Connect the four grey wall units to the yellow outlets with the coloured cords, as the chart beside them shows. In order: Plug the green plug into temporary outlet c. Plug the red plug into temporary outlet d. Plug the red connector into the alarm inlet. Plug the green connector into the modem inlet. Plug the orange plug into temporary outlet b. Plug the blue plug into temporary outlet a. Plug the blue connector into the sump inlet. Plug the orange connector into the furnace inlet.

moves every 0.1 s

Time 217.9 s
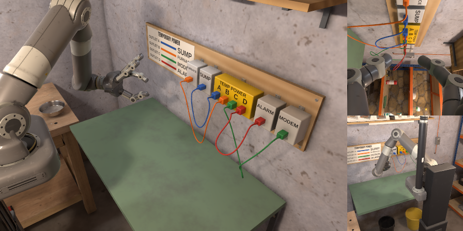C534 R469632497598501481501400497044t500465675i530624657m500533678r470623659e422546464

done
